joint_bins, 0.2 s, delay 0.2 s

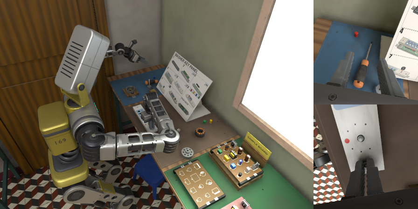R joints 81 17 -87 100 -98 92 -10, 391 -8 40, 0 -1 -100, 100 5 0, 6. L joints 80 82 -73 98 -108 47 22, 559 458 200, 81 1 -59, 1 -100 -1, 40. Torso joints 334. Base. Camera 27 -795 932, 34 69 -64, 90 -45 0

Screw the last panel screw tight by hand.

124 128 132 129 125 131 211 0 128 128 128 128 128 128 128 92 128 128 128 128
